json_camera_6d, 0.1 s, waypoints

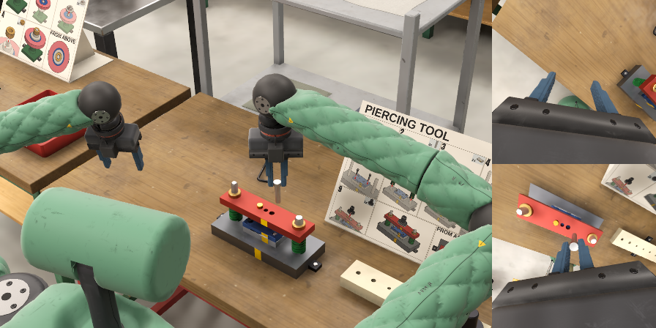R 67 34 1559, 5 81 59, 100 -1 -7, 17. L -280 -2 1665, 10 60 79, 98 7 -18, 68. Camera 1149, -4 -81 -59
{"right": {"position": [0.067, 0.034, 1.559], "rotation": [0.045, -0.589, 0.807, 0.998, -0.014, -0.066], "gripper": 0.017}, "left": {"position": [-0.280, -0.002, 1.665], "rotation": [0.165, -0.797, 0.581, 0.981, 0.073, -0.179], "gripper": 0.068}}

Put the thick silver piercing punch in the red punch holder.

{"right": {"position": [0.054, 0.052, 1.587], "rotation": [0.040, -0.593, 0.804, 0.998, -0.015, -0.061], "gripper": 0.008}, "left": {"position": [-0.280, -0.002, 1.664], "rotation": [0.165, -0.797, 0.580, 0.981, 0.072, -0.179], "gripper": 0.068}}
